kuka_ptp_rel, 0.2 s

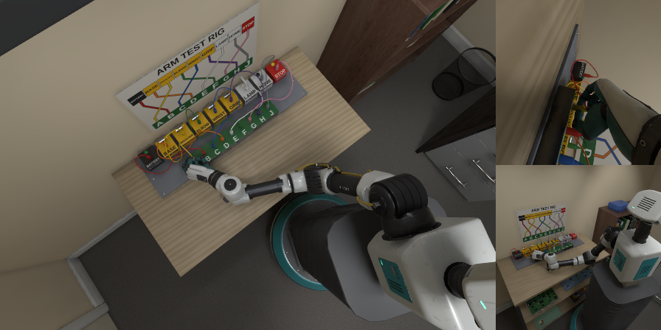R joints 11 21 77 -51 -46 13, 507 -527 53, 2 -90 -44, 99 -3 11, 0, tips 16 36 106, 19 57 108, 7 45 63, -10 43 56, -22 41 51. Torso joints 312. Base. Camera 385 -243 1096, -7 -18 -98, -96 30 1

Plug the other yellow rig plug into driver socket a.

PTP_REL {A1 0.00, A2 -0.01, A3 0.46, A4 0.32, A5 -0.29, A6 -0.49}
GRIP(0.0)
SET_thumb({thumb_x -2.9, thumb_y -13.3, thumb_z 9.0})
SET_index({index_x -2.7, index_y 12.9, index_z 10.0})
